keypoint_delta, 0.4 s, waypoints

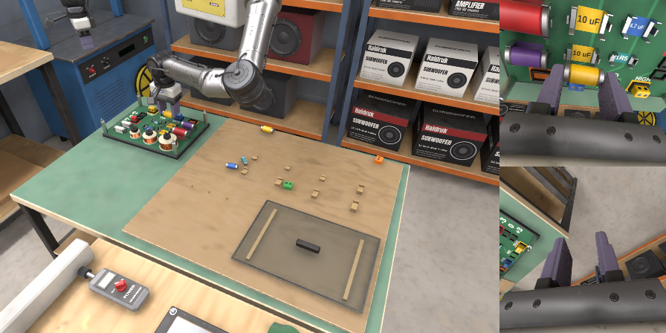R -621 516 1303, 0 100 -1, -52 1 86, 32. L -291 661 1067, -2 100 2, -91 -3 42, 45. Base. Camera 744, 0 66 75, 100 0 0

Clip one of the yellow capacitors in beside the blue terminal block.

R501500500 L509518497495496501476503509 B500500500
